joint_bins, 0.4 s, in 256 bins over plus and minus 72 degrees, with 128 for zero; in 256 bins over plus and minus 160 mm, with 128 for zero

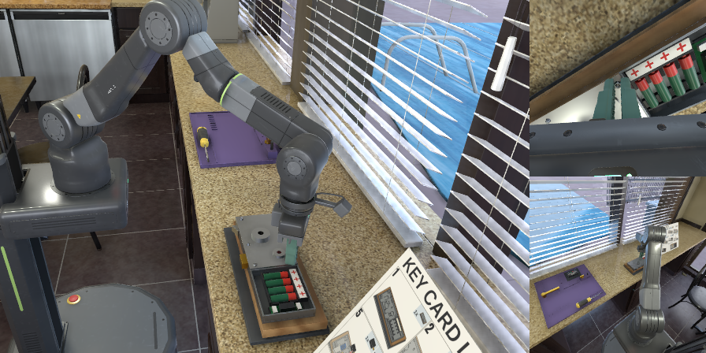R joints 40 56 56 0 68 167, 511 -468 936, 0 0 -100, -46 -89 0, 7. Torso joints 481. Base. Camera 261 -1140 1544, 23 83 -51, 97 -24 5

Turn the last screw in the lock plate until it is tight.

128 128 128 128 128 128 51 128 128 128 128
